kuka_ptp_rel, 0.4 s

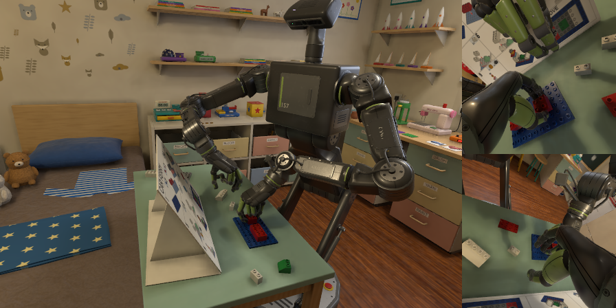R joints 62 33 -77 93 102 -78 -76, 381 -66 108, 0 0 -100, -64 77 0, 46, tips 15 16 124, 24 77 125, 6 77 125, -10 40 66, -21 39 59. L joints 46 37 -89 120 13 -67 68, 362 45 32, 0 -2 -100, -90 43 0, 26, tips 15 -26 124, 23 -66 125, 6 -66 125, -10 -42 56, -22 -41 51. Torso joints 410. Base. Camera 977 558 553, -66 -67 -35, -72 69 4

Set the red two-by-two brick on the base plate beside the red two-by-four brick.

R: PTP_REL {A1 0.00, A2 -0.04, A3 0.01, A4 -0.11, A5 0.03, A6 -0.03, A7 -0.06}
R: GRIP(46.2)
L: PTP_REL {A1 -0.73, A2 -0.16, A3 -0.16, A4 -1.84, A5 -0.71, A6 1.69, A7 -0.15}
L: GRIP(10.8)
